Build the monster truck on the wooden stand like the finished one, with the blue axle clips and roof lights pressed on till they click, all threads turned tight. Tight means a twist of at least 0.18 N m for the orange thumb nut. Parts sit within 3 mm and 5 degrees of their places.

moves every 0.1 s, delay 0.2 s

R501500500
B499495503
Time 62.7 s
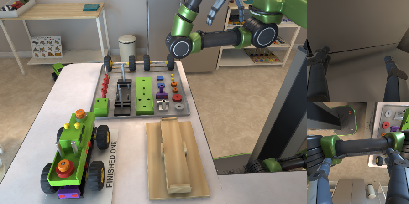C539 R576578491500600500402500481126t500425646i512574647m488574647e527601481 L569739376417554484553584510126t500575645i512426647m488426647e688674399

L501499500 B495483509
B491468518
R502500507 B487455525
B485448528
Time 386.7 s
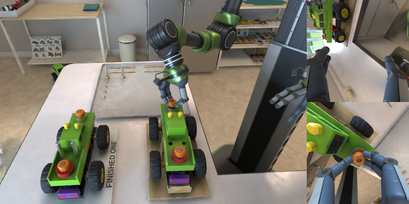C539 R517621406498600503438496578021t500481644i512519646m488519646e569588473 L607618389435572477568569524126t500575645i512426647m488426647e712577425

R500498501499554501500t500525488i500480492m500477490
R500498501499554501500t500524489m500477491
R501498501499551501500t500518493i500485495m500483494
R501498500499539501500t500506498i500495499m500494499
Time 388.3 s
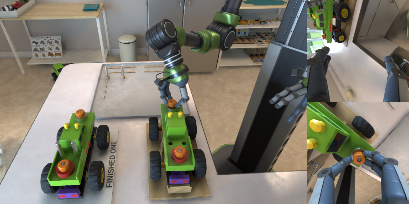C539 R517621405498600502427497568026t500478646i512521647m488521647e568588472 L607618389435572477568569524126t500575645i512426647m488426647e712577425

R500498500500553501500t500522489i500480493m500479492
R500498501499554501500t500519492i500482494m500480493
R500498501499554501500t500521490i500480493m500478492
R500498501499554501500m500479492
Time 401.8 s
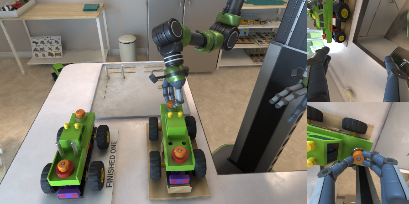C539 R517621406499600504462496593019t500482643i512518646m488518646e572590475 L607618389435572477568569524126t500575645i512426647m488426647e712577425

Rm500488496
Rt500513495i500488496
R501499501500503501500t500521490i500481492m500482492
R501502501500510501500t500526487i500477490m500478490
R501503502499517501500t500527487i500476490m500476490
R501503501499520501500t500526487
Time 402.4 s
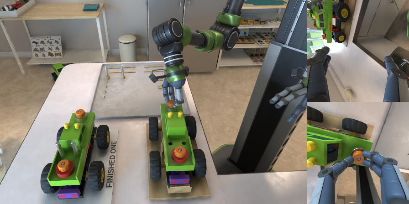C539 R517621406499600504466496594018t500483643i512518646m488517645e573590476 L607618389435572477568569524126t500575645i512426647m488426647e712577425

R501504502500521500500
R501504501500521500500t500530483i500473488m500474488
R501504501500522500500t500533480i500470486m500471486
R501504502500522500500t500536476i500467483m500468483
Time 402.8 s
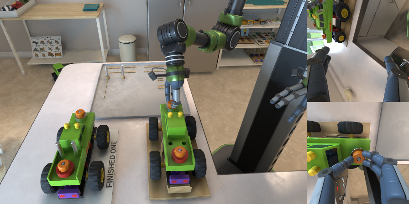C539 R517622405499600503487497599018t500483643i512518645m488517645e575590477 L607618389434572477568569524126t500575645i512426647m488426647e712577425

R501503502500521500500t500536477
R501503502500521500500
R501503502500521500500
R501503502499522499500
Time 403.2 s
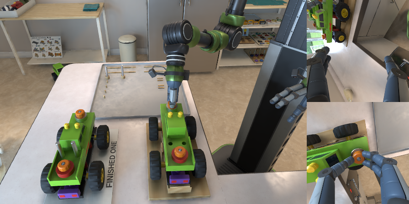C539 R516622405500600504516497599017t500484643i512518645m488517645e578591479 L607618389434572477568569524126t500575645i512426647m488426647e712577425

R501503502499519500500
R501503502500515500500
R501499501500498500500
hold
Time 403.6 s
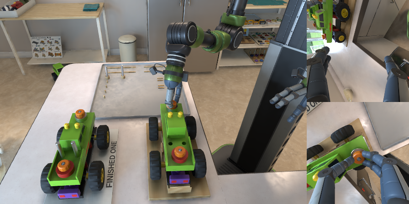C539 R516622405500600503536497593017t500484643i512518645m488517645e579592480 L607618389434572477568569524126t500575645i512426647m488426647e712577425

R500500501
hold
hold
R501501501500502500500
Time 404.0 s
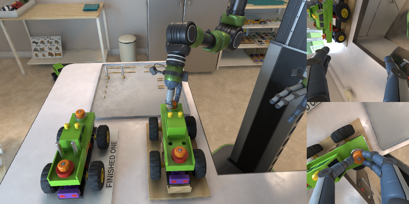C539 R516622405501600503532497595017t500484643i512518645m488517645e579592480 L607618389435572477568569524126t500575645i512426647m488426647e712577425

R501503502500504500500
R501504502500507500500
R501505502499508500500
R501505502499508500500
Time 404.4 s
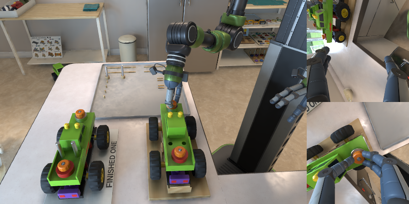C539 R516622405501600503536497593017t500484643i512518645m488517645e579591480 L607618389434572477568569524126t500575645i512426647m488426647e712577425

R501505502500507499500
R501505502500505499500
hold
hold
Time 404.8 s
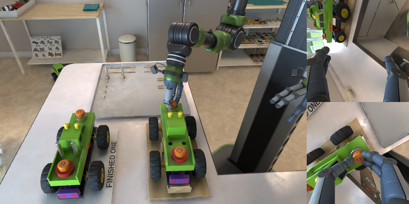C539 R516622405501600503543497590017t500484643i512518645m488517645e579592480 L607618389434572477568569524126t500575645i512426647m488426647e712577425

hold
R501502501500501500500t500520491i500482493m500483493
R500500501t500501500i500499500m500499500
R500500501500500500500t500499500i500501500m500501500
R500500501t500498500i500502500m500502500
Rt500497500i500503500m500502500
R500498501
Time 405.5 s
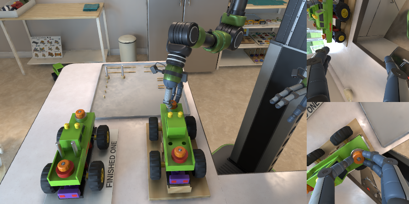C539 R516622405501600503544497590020t500481643i512519646m488519646e579592480 L607618389434572477568569524126t500575645i512426647m488426647e712577425

R498488504499501501500i500502500m500501500
R495479510499502501500t500500502i500498501m500502501
R486482526499505500500i500497501
R478492542500507500500t500501502
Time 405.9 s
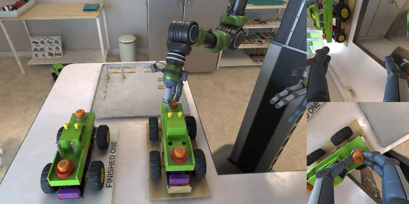C539 R516620406501600503544497590026t500479643i512522646m488521646e579592480 L607618389434572477568569524126t500575645i512426647m488426647e712577425

R472503553500509500500t500499500i500499500m500499500
R470508557500509500500t500511496i500491497m500490497
R469509557500509500500t500502500i500498500m500497500
R469510557500509501500t500508497i500493498m500494498
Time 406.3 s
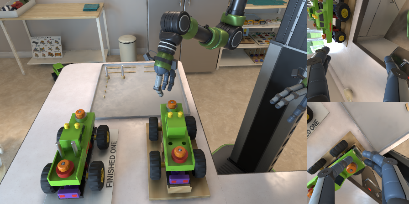C539 R508617420501600502551498586024t500479645i512519647m488522646e579592483 L607618389434572477568569524126t500575645i512426647m488426647e712577425

R469510557500510501500t500519492i500484494m500485495
R470510557500510501500t500502500i500498500m500498500
R470510557500510500500t500491504i500507503m500504503
R470510557500509501500i500511504
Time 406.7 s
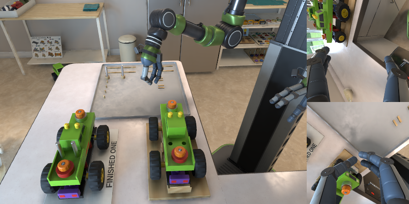C539 R495621442501600501562499578000t500495640i512506643m488509643e580593488 L607618389434572477568569524126t500575645i512426647m488426647e712577425

R469510557500509501500
R469510557500510501500m500502500
R469510556500510501500
R469510556500510501500
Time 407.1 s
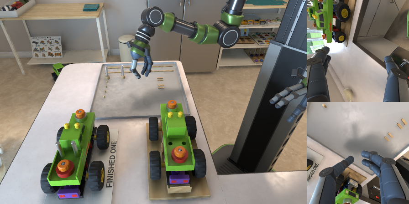C539 R484625462501600500571499571018t500482645i512517647m488517647e577592490 L607618389434572477568569524126t500575645i512426647m488426647e712577425

R470510556500509501500
R469509557500509501500
R470509556500509500500
R470509557500510501500
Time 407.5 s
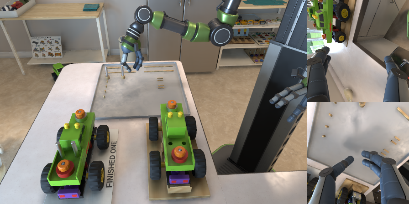C539 R474628479500600499578500563019t500481645i512517647m488517646e573591492 L607618389434572477568569524126t500575645i512426647m488426647e712577425

R470509556500510501500
R471510554501509501500
R478514542501507501500
R486518528501505501500
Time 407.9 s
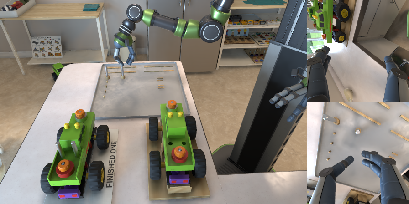C539 R463632499500600499585501553019t500481645i512517647m488517646e564589497 L607618389435572477568569524126t500575645i512426647m488426647e712577425

R494514513
hold
R501500500500500500500
hold
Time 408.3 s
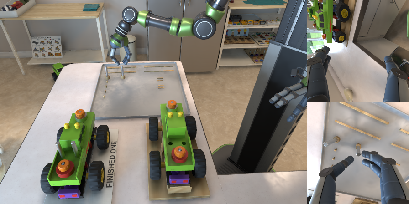C539 R457637509499600499588501548019t500481645i512517647m488517646e558587500 L606617389435572477568569524126t500575645i512426647m488426647e712577425

hold
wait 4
R501500499
hold
hold
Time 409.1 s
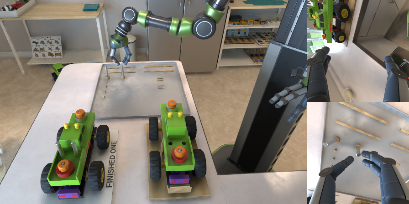C539 R457638509500600499587501548019t500481645i512517647m488517646e557587500 L607618389435572477568569524126t500575645i512426647m488426647e712577425

hold
R502506500
R503513499
R504517499
R503516500
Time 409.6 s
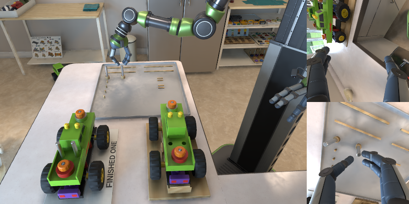C539 R457638509500600499587501548019t500481645i512517647m488517646e557587500 L607618389435572477568569524126t500575645i512426647m488426647e712577425

R502510500
R501505500
hold
Rt500504500i500496500m500496500
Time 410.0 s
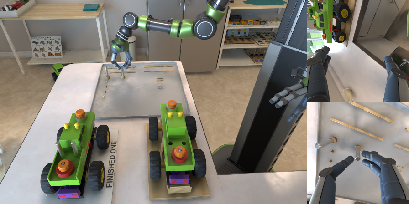C539 R458644509500600499587501548019t500481645i512517647m488517646e558587500 L607618389435572477568569524126t500575645i512426647m488426647e712577425

Rt500505500i500495500
Ri500495500m500495500
Rt500505500i500495500m500495500
Rt500505500i500495500m500495500
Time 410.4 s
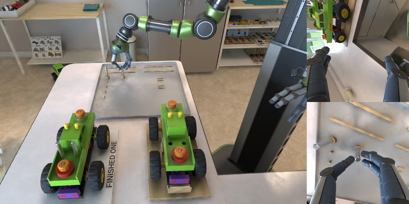C539 R458645508500600499587501548012t500485645i512514647m488514646e558587500 L607618389435572477568569524126t500575645i512426647m488426647e712577425

Rt500505500i500495500m500495500
Rt500499500i500500499m500495500
Rm500495500
Rt500506498i500494498m500498499
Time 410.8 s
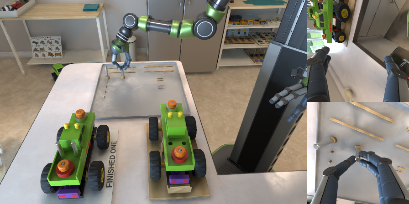C539 R458644508500600499587501548005t500488646i512512648m488510647e558587500 L607618389435572477568569524126t500575645i512426647m488426647e712577425

Rt500516494i500487496m500492496
Rt500523489i500481493m500487493
Rt500522488i500478490m500487493
Ri500476489
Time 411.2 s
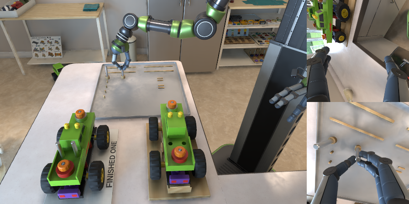C539 R458645508500600499587501548001t500490645i512512647m488504645e558587500 L607618389435572477568569524126t500575645i512426647m488426647e712577425

Ri500475488
Rt500518490
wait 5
R502487497
R504476491500498500500
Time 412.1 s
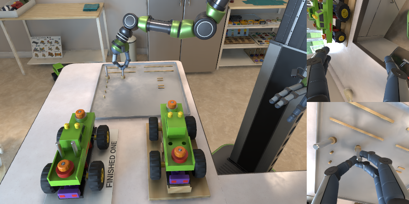C539 R458645509500600499587500548000t500493644i512513648m488499643e558587500 L607618389435572477568569524126t500575645i512426647m488426647e712577425

R511472474500495500500
R517475457501491500500
R523478445501489499500
R524479441501488499500
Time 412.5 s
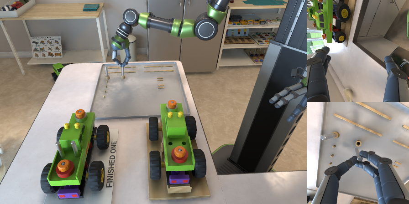C539 R460638503500600500586501551000t500493644i512513648m488499643e559587499 L607617389435572477568569524126t500575645i512426647m488426647e712577425

R525479440501488499500
R524480441501487499500
R524480441501487499500
R523479442501488499500
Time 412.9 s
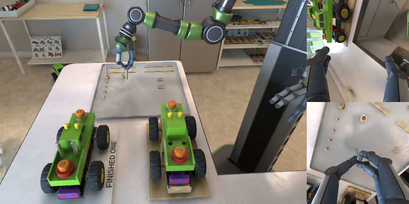C539 R468630483500600502577499563000t500493644i512513648m488499643e565590494 L607618389435572477568569524126t500575645i512426647m488426647e712577425

R524479441501488499500t500517491i500474487
R524480441501488499500
R524480441501488500500
R524480441501488500500
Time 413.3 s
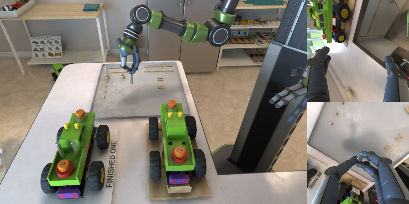C539 R476623462501600504567497574000t500493644i512513648m488499643e569590489 L607618389435572477568569524126t500575645i512426647m488426647e712577425

R524479441501488500500
R524479441501487499500
R524479442501487499500
R524480442501488499500
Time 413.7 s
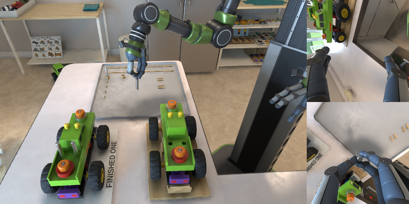C539 R484616441500600506555495583000t500493644i512513648m488499643e569590484 L607618389435572477568569524126t500575645i512426647m488426647e712577425

R524480441501488500500
R524479441501488500500
R524479441501488500500
R524479442501488500500
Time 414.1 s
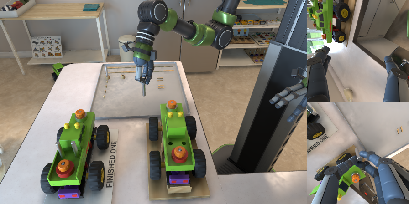C539 R492609420499600508542493591000t500493644i512513648m488499643e566588477 L607618389435572477568569524126t500575645i512426647m488426647e712577425

R524480442501488500500
R524480442501488500500
R524479441501488500500
R524479441501487500500
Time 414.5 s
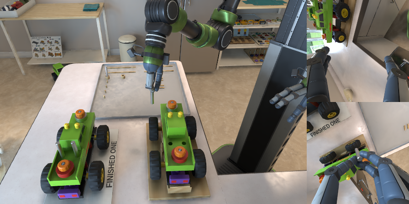C539 R501602399498599510528491596000t500493644i512513648m488499643e562585466 L607618389435572477568569524126t500575645i512426647m488426647e712577425

R524483441501487500500t500516492i500473486
R524490443500488500500
R521509449500489501500
R517527459500491501500
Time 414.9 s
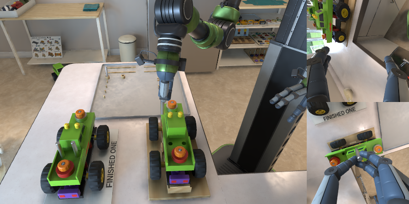C539 R509596378496599511513489599000t500493644i512512648m488499643e560578453 L607618389435572477568569524126t500575645i512426647m488426647e712577425

R511537475
R505535489
R501524499
hold
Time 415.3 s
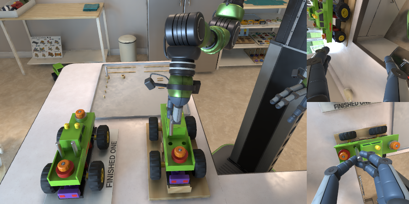C539 R514605364494599512503488599000t500493644i512512648m488499643e561574445 L607618388434572477568569524126t500575645i512426647m488426647e712577425

R500503502
hold
hold
hold
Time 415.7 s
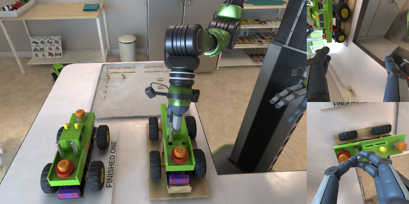C539 R514609364494599511503489599000t500493644i512512648m488499643e562575446 L607618389434572477568569524126t500575645i512426647m488426647e712577425

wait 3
R500499503
hold
Rt500516493i500472485
hold
hold
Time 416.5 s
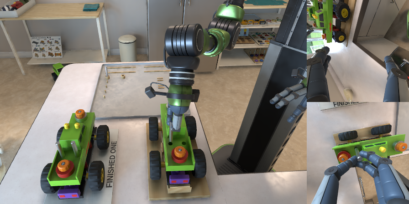C539 R514609364494599511503489599000t500493644i512512648m488499643e562575446 L607618389434572477568569524126t500575645i512426647m488426647e712577425

R500504500501500500500
R500509500502501501500
R501508500
R501504500
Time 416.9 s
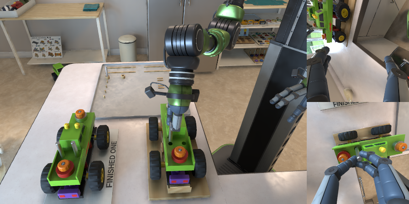C539 R514610364494599511503489599000t500492645i512512648m488499643e562575446 L607618389434572477568569524126t500575645i512426647m488426647e712577425

hold
hold
hold
R500499502498500499500
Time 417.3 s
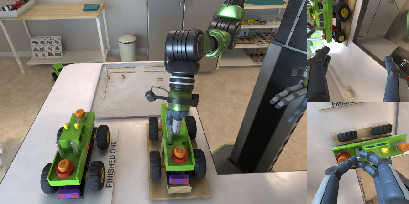C539 R514612364494599513504487599000t500492645i512512648m488499643e563575446 L607618388434572477568569524126t500575645i512426647m488426647e712577425

R500499502497500498500
R500501502497501498500
R500502501
R501502501
R501501501
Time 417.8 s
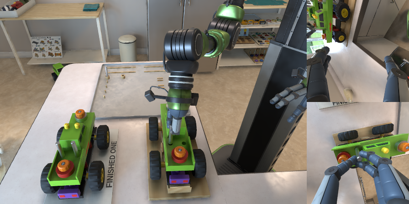C539 R514612364495599511504489599000t500492645i512512648m488499643e562576447 L607618388434572477568569524126t500575645i512426647m488426647e712577425

hold
hold
hold
hold
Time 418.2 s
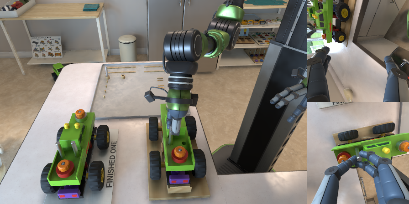C539 R514613364496599510505490599000t500492645i512512648m488499643e562576447 L607618389434572477568569524126t500575645i512426647m488426647e712577425

R500503502t500519490i500470483m500490495
R500507502500499499500t500522488i500468481m500488493
R500510502i500467481m500488493
R500511502t500522488
R500512502
R501514502
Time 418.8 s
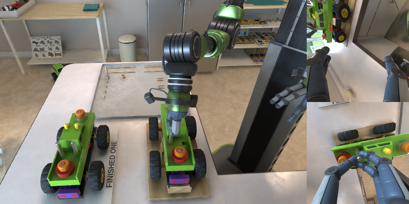C539 R514614364496599510504490599000t500493645i512512647m488497642e562576447 L607618389434572477568569524126t500575645i512426647m488426647e712577425

R501515502
R501515503
R501512503
hold
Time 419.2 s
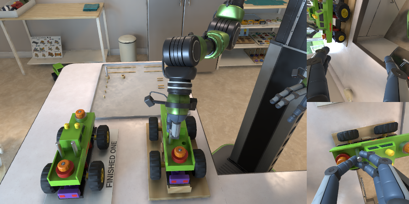C539 R514617364496599510504490599000t500493644i512512647m488497642e562576447 L607618389434572477568569524126t500575645i512426647m488426647e712577425

Rt500526483i500472486
hold
hold
Rt500524485
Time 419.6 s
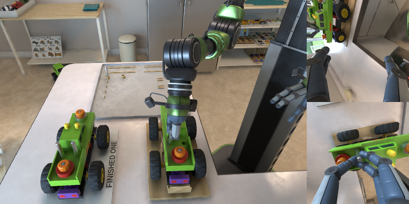C539 R514617364496599510504491599000t500494644i512512647m488497642e563576447 L607618389434572477568570524126t500575645i512426647m488426647e712577425

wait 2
R501504503t500512494i500484494m500494497
R500500502500500500500t500501500i500499500m500499500
R500500501t500499500i500501500m500501500
Rt500498500i500502500m500502500
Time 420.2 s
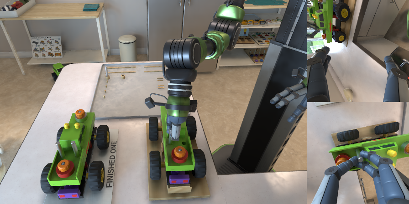C539 R514618364496599510504490599000t500495643i512514648m488498642e563576447 L607618389434572477568569524126t500575645i512426647m488426647e712577425

R501500500t500498499i500503500m500504500
R501498500t500495500i500505499m500511501
R501490501t500493501m500513503
R500480502t500493502i500504499m500512503
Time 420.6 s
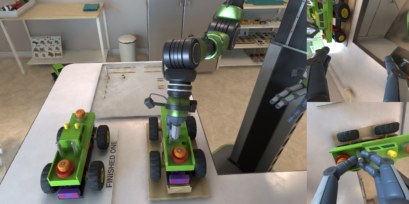C539 R514618364496599510504490599000t500492643i512516648m488500642e563576447 L607618388435572477568569524126t500575645i512426647m488426647e712577425

R498471506499501501500i500501500m500508503
R494469512499503500500t500496501i500499500m500506502
R485479529499506500500i500498500m500504501
R476493546499509499500
